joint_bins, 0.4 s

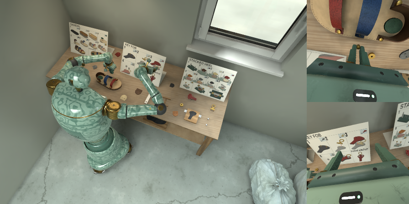R joints 85 67 -56 126 -157 93 28, 565 -303 328, 82 0 -58, 1 -100 1, 99. L joints 83 21 -81 80 109 -109 89, 550 96 68, -1 0 -100, 7 100 0, 11. Torso joints 266. Base. Camera -362 -730 1589, 44 19 -88, 39 -92 -1

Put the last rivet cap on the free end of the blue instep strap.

128 128 128 128 128 128 128 230 120 135 125 145 119 135 133 0 128 128 128 128
